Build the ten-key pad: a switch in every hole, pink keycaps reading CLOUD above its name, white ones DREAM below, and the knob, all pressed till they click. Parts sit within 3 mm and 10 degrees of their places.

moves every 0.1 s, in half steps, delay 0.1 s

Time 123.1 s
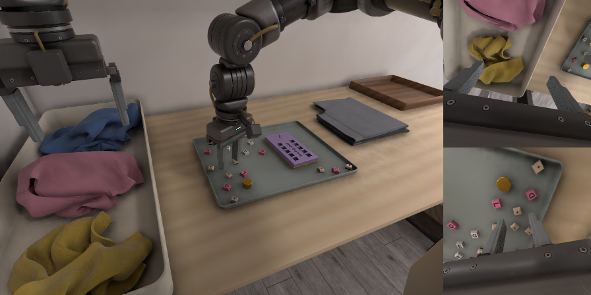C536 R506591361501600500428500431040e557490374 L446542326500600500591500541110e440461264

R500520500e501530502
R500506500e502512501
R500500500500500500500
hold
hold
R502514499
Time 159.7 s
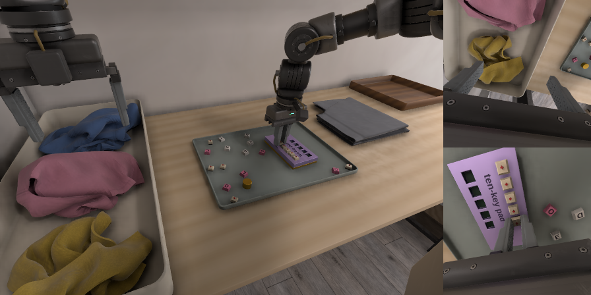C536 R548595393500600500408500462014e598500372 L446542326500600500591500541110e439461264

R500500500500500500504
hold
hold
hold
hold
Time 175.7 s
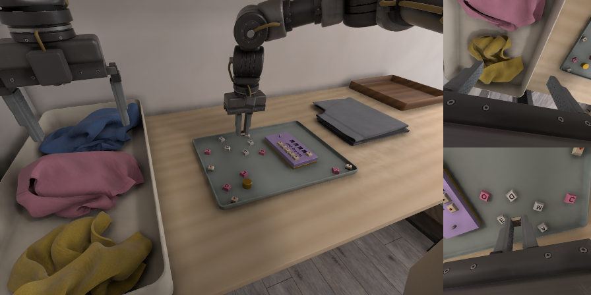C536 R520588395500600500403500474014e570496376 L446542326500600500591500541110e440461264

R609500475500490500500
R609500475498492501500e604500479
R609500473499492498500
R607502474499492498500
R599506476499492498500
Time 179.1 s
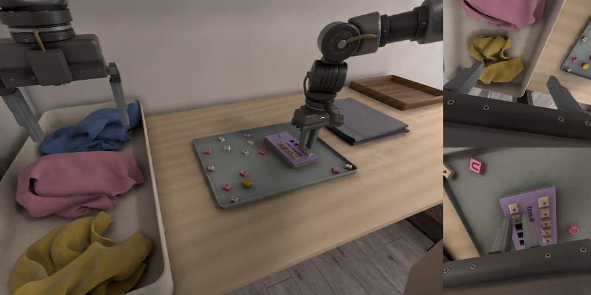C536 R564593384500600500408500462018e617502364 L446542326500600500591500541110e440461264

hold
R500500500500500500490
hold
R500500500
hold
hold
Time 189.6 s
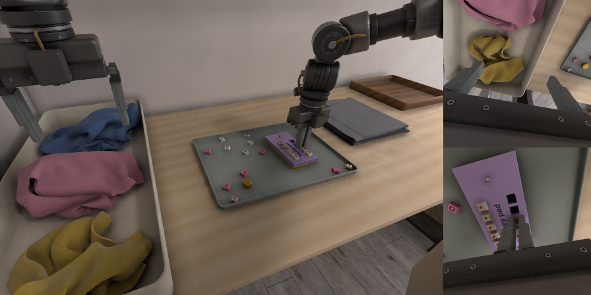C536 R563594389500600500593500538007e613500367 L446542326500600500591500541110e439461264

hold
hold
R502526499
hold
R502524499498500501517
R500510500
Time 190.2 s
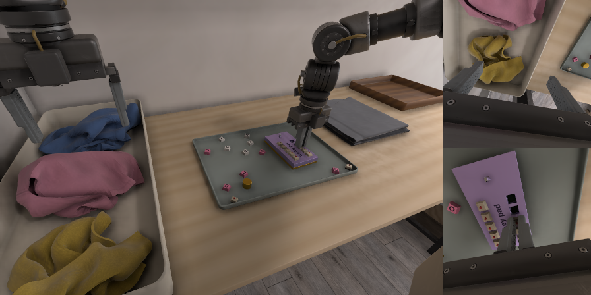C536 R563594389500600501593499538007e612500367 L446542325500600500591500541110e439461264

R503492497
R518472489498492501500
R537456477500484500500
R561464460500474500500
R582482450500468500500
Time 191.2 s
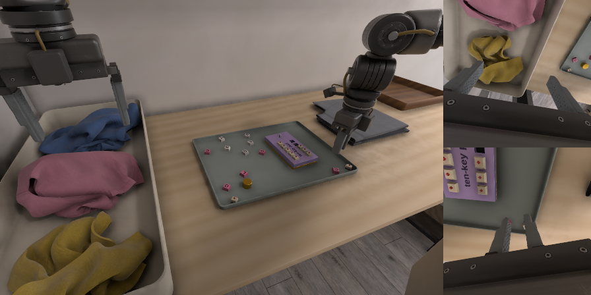C536 R586589375500600500574500567024e638507348 L446542326500600500591500541110e439461264

R530528481499482498500e519490480
R513520494
R504510499
R500502500500500500500
hold
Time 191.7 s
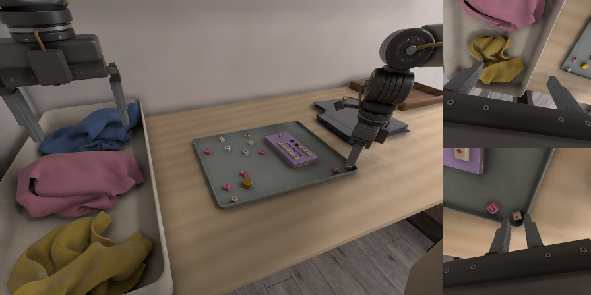C536 R594595371500600500565500576024e643507343 L446542326500600500591500541110e440461264

hold
R500508500500502500500
R498514501500504500500
R500516500
R500514500
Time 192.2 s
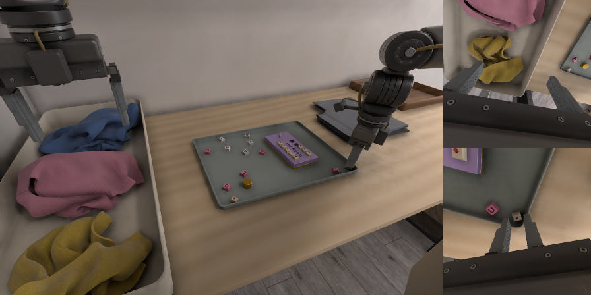C536 R594596371500600500566500575024e643507343 L446542326500600500591500541110e440461264

hold
hold
hold
R499500498500500500476
hold
hold
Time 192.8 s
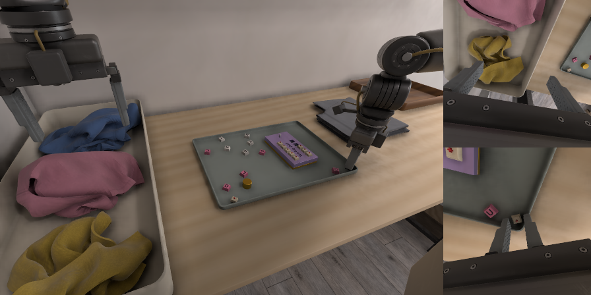C536 R594598371500600500566500575024e643507344 L446542326500600500591500541110e440461264

R498500501
hold
hold
hold
hold
R488498510
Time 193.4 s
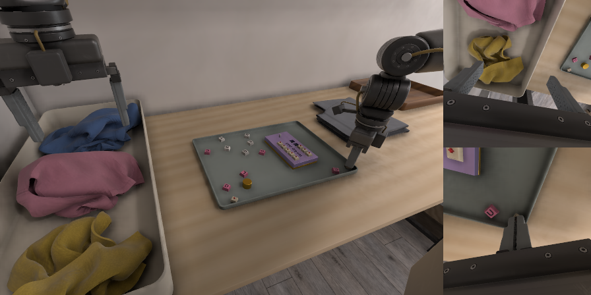C536 R594598371500600500566500575002e642507344 L446542326500600500591500541110e440461264

R474498520
R466498526
R468500526
R478500517
hold
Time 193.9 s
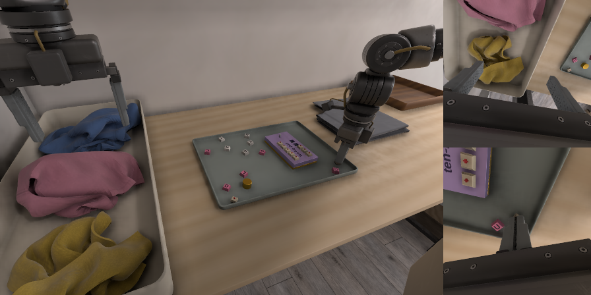C536 R587598376500600500566500575002e637506349 L446542326500600500591500541110e440461264

hold
hold
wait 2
R500500500500500500512
hold
hold
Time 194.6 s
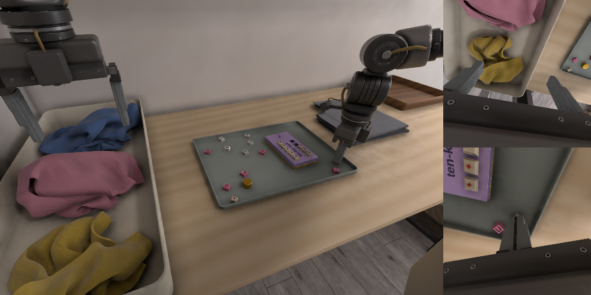C536 R587598376500600500566500575002e636506350 L446542326500600500591500541110e440461264

hold
hold
hold
R500494500500500500511
R501482498
R501478498
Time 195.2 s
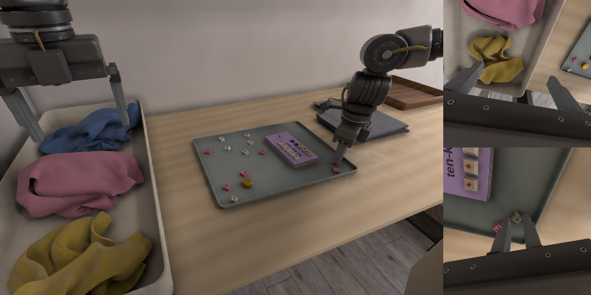C536 R587598376500600500566500575025e636506350 L446542326500600500591500541110e440461264

R500486500
hold
hold
hold
R499498498500512500500
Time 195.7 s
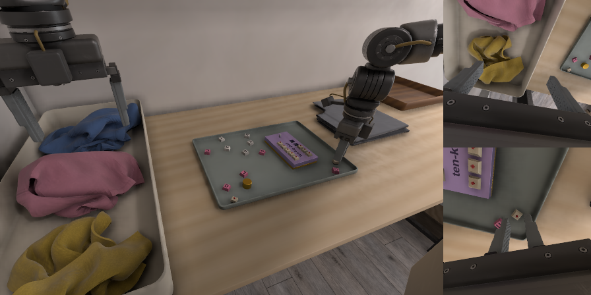C536 R587595376500600500566500575025e637506350 L446542326500600500591500541110e440461264

R499496498500526500500
R500496500500542500500
R501498502500554500500
R499498502500564500500
R498500501500570500500
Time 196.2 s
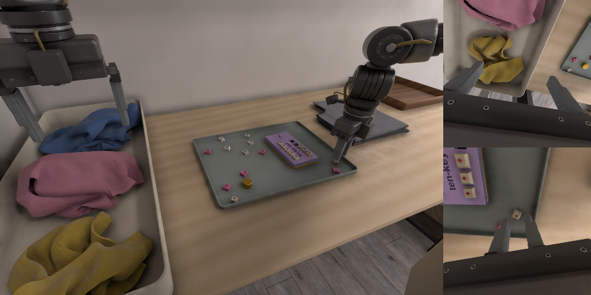C536 R587594376500600500584500555025e637506349 L446542326500600500591500541110e440461264

R498500501500568500500
R498502501500560500500
R498502501500546500500
R498502501500532500500
R500500500500518500500
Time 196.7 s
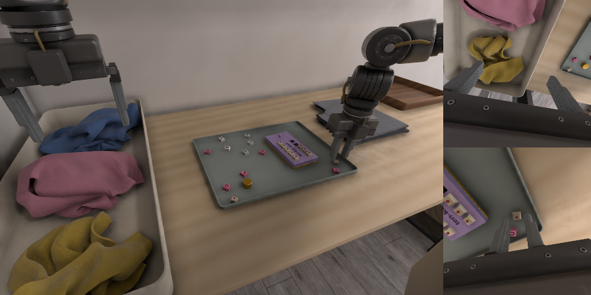C536 R587595376500600500600500505025e637506350 L446542326500600500591500541110e440461264

hold
hold
hold
R500514500500498500500
R500526500
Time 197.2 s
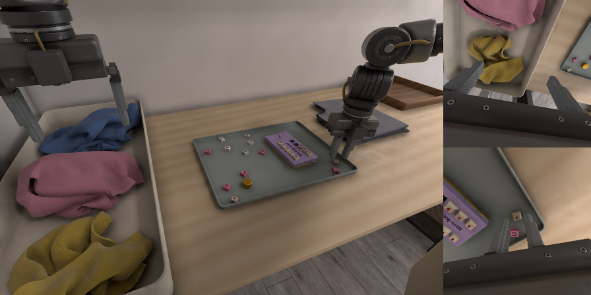C536 R587595376500600500600500497025e637506350 L446542326500600500591500541110e440461264

R500530500
R500524500
hold
hold
hold
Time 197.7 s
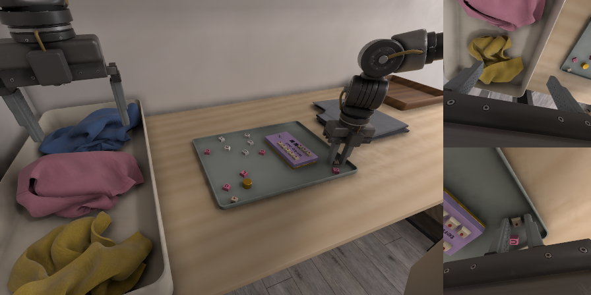C536 R587600376500600500600500498025e635506351 L446542326500600500591500541110e440461264

R500500500500500500475
hold
hold
hold
hold
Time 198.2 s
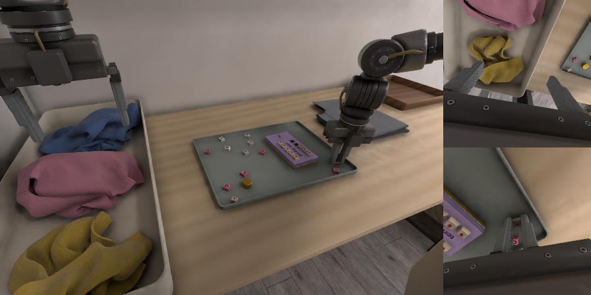C536 R587600377500600500600500498014e635506351 L446542326500600500591500541110e440461264

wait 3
R498482501500496500500
R492464502502492499500
R475450515502484499500
R452450530500476500500
R428460547498468499500
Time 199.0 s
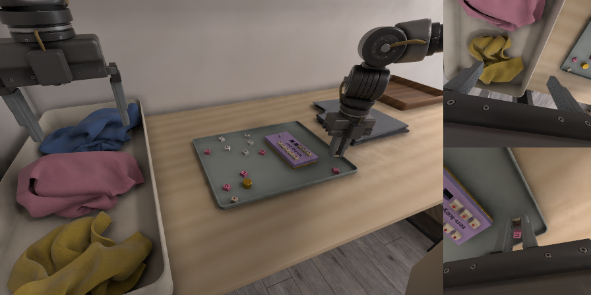C536 R584593378500600501600500506014e635506351 L446542326500600500591500541110e440461264

R412476558499466498500e418486563 Le500500500
R414492555500466500500
R425500550502470499500
R445510534500478500500
R465514522501484502500
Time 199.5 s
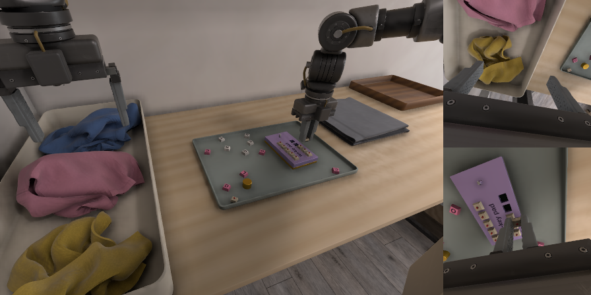C536 R564590391501600500594500533014e617503365 L446542326500600500591500541110e440461264

R484512511
R495506504
R500500500502500499500
hold
hold
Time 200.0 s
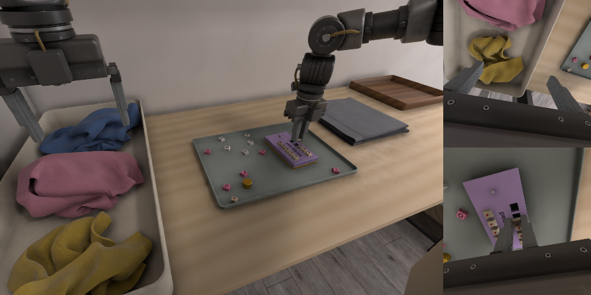C536 R561592393500600500593500538014e611504367 L446542326500600500591500541110e440461264

R500504500
R500510500
R499514498
R499516498
R500514500
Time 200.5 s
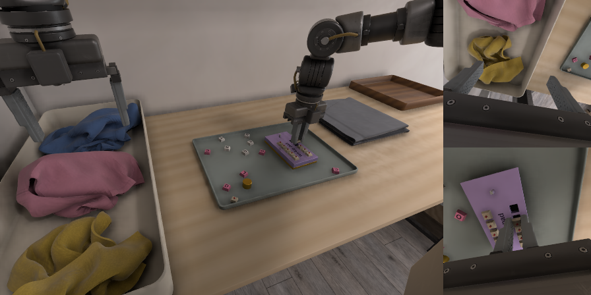C536 R561594393500600500593500538014e611504367 L446542326500600500591500541110e440461264

R500512500
hold
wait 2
R500500500500500500510
R500500500500500500504
hold
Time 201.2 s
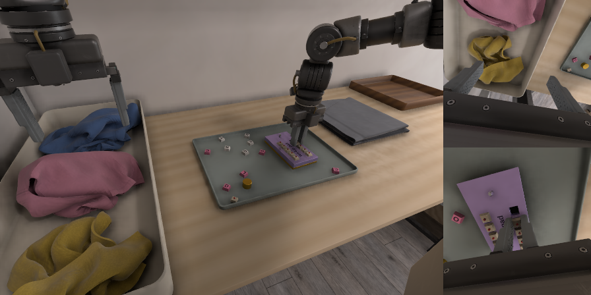C536 R561596393500600500593500537014e611505367 L446542326500600500591500541110e440461264

hold
R499498498
R499488498
R500478500
R500480500
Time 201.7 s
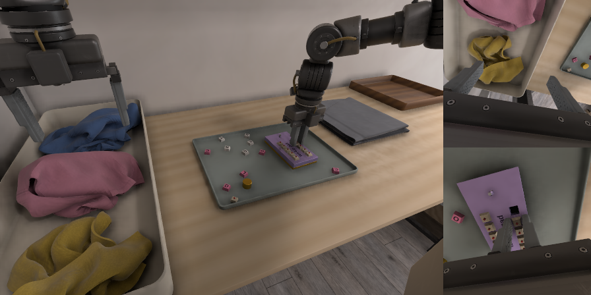C536 R561595393500600500593500538018e611505367 L446542326500600500591500541110e440461264

hold
hold
R500500500500500500490
hold
hold
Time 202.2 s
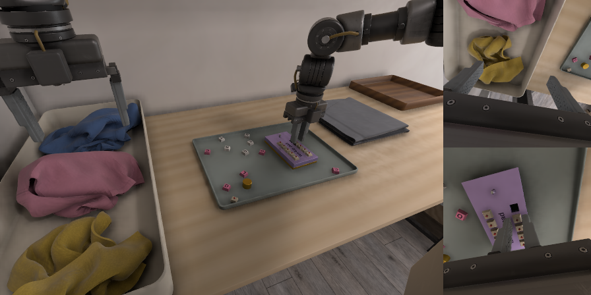C536 R561593393500600500593500538018e611504367 L446542326500600500591500541110e440461264

hold
R500502500
R500508500
R500516500
R500524500
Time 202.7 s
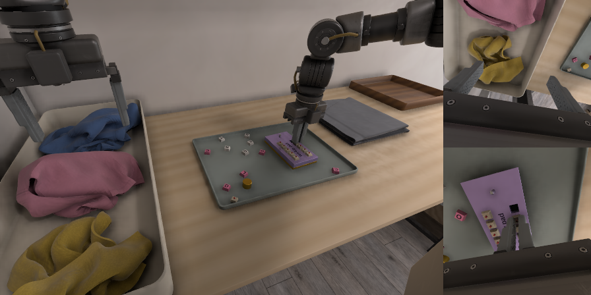C536 R561594393500600500593500538007e611504367 L446542326500600500591500541110e440461264

R500526500
R500528500
hold
hold
R502506499498500499517
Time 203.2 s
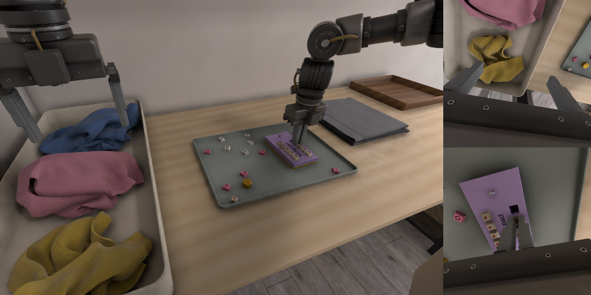C536 R561594393500600501593500537007e611505367 L446542325500600500591500540110e439461264

R496486495498498501500
R474470474498488501500
R447460446500478500500e480474510
R426468421500470500500e455470517
R412482410500466500500e438466524
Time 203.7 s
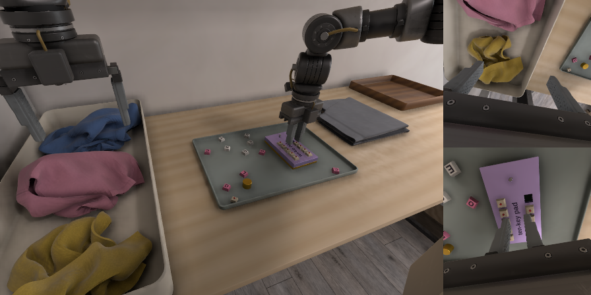C536 R554589387500600500589500546024e609503368 L447542326500600499591500541110e440461264

R407496406498464501500e420474527
R407500408498464501500e406478527
R409502405498466501500
R409500405500466500500
R406500402500464500500
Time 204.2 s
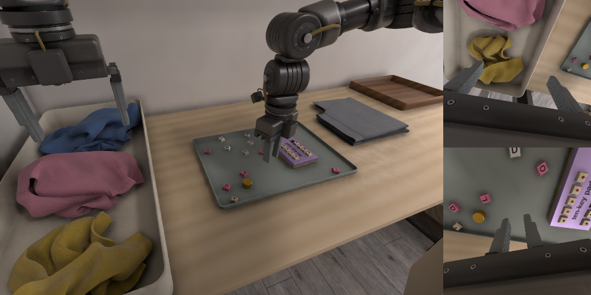C536 R532588364500600500571500571024e589497374 L446542326500600499591500541110e440461264

R407504406500464500500e367486506
R418514417498468501500e370480495
R432522430498474501500
R453528451498480501500
R473532470500486500500
